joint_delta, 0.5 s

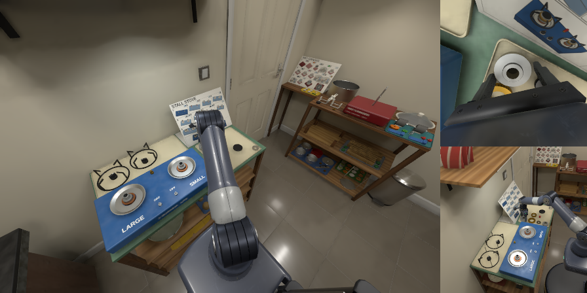R joints 27 70 44 0 67 -70, 621 -283 26, 0 0 -100, 69 -73 0, 84. Torso joints 521. Base. Camera 4 100 729, 54 -46 -71, -64 -76 0

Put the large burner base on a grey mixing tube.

R499502503498491503480 B500500500
